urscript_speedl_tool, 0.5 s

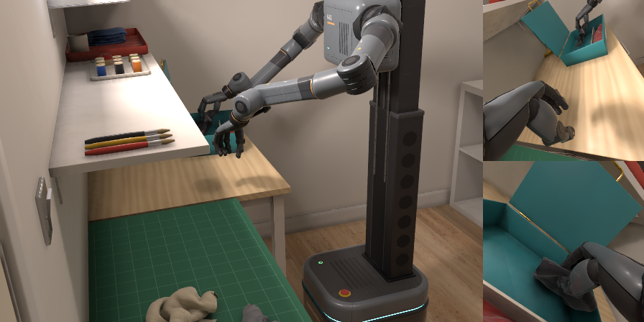R -195 723 2282, -34 94 -3, -93 -34 -11, 0, tips 18 43 121, 25 59 125, 6 59 125, -13 53 121. L -68 661 1703, 1 100 1, 70 0 -71, 35, tips 17 -21 124, 26 -72 125, 6 -72 125, -15 -73 121. Base. Camera 1581, -2 38 93, 100 6 0

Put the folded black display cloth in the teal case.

speedl(in_tool([-0.002, -0.040, 0.038, 0.24, -0.01, 0.00]), a=5) # right
rq_move(254) # right
set_thumb([0.000, 0.000, 0.000]) # right
set_index([0.000, 0.000, 0.000]) # right
set_middle([0.000, 0.000, 0.000]) # right
set_ring([0.000, 0.000, 0.000]) # right
speedl(in_tool([0.000, 0.000, 0.000, 0.00, 0.00, 0.00]), a=5) # left
rq_move(163) # left
set_thumb([0.000, 0.000, 0.000]) # left
set_index([0.000, 0.000, 0.000]) # left
set_middle([0.000, 0.000, 0.000]) # left
set_ring([0.000, 0.000, 0.000]) # left
set_base([0.000, 0.000, 0.000])
